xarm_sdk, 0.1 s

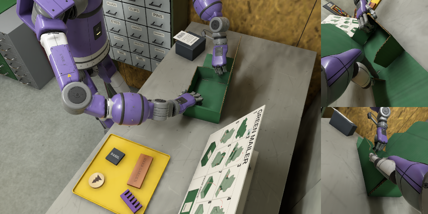R 510 -41 15, 16 32 -93, 28 89 35, 0, tips 65 95 79, 23 81 105, 5 84 111, -13 78 106. L 552 208 35, 29 10 -95, -23 97 3, 0, tips 3 -42 121, 18 -46 122, 7 -45 63, -10 -43 56. Base. Camera 799 -704 914, -35 53 -77, 87 50 -5
right.set_servo_cartesian([509.6, -40.6, 15.3, 159.4, 3.0, 161.1])
right.set_gripper_position(0)
right.move_thumb(64.9, 95.4, 79.4)
right.move_index(22.7, 80.5, 105.1)
right.move_middle(5.1, 84.1, 111.1)
right.move_ring(-13.5, 77.8, 105.6)
left.set_servo_cartesian([552.0, 208.4, 34.7, 178.1, 17.6, -167.5])
left.set_gripper_position(0)
left.move_thumb(2.6, -42.0, 121.5)
left.move_index(18.2, -46.2, 122.3)
left.move_middle(6.6, -44.6, 63.1)
left.move_ring(-9.9, -43.0, 55.8)
base.move(0.0, 0.0, 0.0)

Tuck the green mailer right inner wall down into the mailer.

right.set_servo_cartesian([512.1, -41.3, 14.3, 159.6, 2.6, 160.3])
right.move_thumb(62.6, 96.2, 79.6)
right.move_index(22.7, 80.7, 105.1)
right.move_middle(5.0, 83.9, 111.3)
right.move_ring(-13.5, 77.2, 105.5)
left.set_servo_cartesian([551.2, 209.8, 25.1, 176.9, 17.5, -168.1])
left.set_gripper_position(2)
left.move_thumb(18.6, -75.8, 103.7)
left.move_index(23.2, -20.0, 104.3)
left.move_middle(6.5, -44.6, 63.0)
